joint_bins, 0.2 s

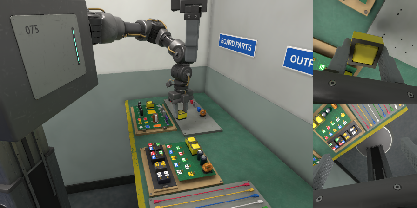R joints 151 -7 -132 96 -30 55 -159, 457 8 488, 0 0 -100, 0 -100 0, 110. L joints 79 67 -103 112 -69 -13 82, 397 440 106, 1 0 -100, 79 61 0, 43. Torso joints 841. Base. Camera 473 -439 564, -20 89 -42, 98 20 -3

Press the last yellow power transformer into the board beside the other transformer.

128 128 128 128 128 128 128 255 127 153 123 136 134 128 96 76 128 128 128 128
